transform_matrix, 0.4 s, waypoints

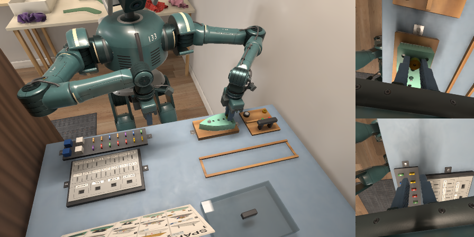R 359 -42 152, -1 -1 -100, 100 0 -1, 23. L 394 304 74, 0 0 -100, 98 -18 0, 21. Base. Camera 893 -123 743, -63 24 -74, 35 94 0
right matrix: 0.000 1.000 -0.007 0.359 1.000 0.000 -0.006 -0.042 -0.006 -0.007 -1.000 0.152; gripper: 0.023
left matrix: 0.178 0.984 0.004 0.394 0.984 -0.178 0.001 0.304 0.002 0.004 -1.000 0.074; gripper: 0.021
base: 0.000 0.000 0.000

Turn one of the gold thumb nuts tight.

left matrix: 0.878 0.479 0.004 0.394 0.479 -0.878 -0.003 0.304 0.002 0.004 -1.000 0.074; gripper: 0.014
